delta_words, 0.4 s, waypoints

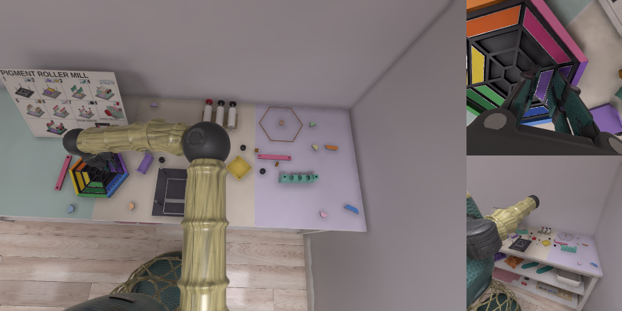R -466 965 316, 0 100 1, 89 0 46, 24. Base. Camera 1000, 5 93 35, 100 -5 0

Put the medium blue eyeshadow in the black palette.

R right 15 up 23 away 16 cw 6 open 8 B500500500
